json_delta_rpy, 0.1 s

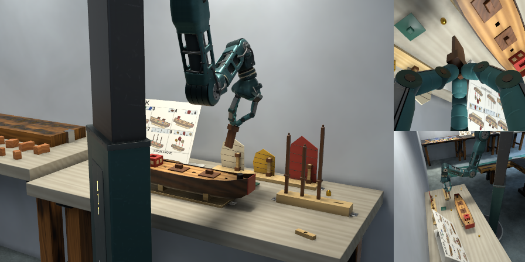R 357 220 996, -23 21 -95, -79 54 31, 5, tips 0 -10 151, 10 6 152, -9 5 153. Base. Camera -472 -1278 1377, 40 88 -24, 91 -41 0

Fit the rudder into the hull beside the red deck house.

{"arm": {"position": {"x": -0.4, "y": 23.3, "z": -0.3}, "rotation": {"roll": -0.1, "pitch": -0.6, "yaw": 0.6}, "grip": 0.00, "middle": {"middle_x": 0.0, "middle_y": 1.0, "middle_z": 0.0}}}
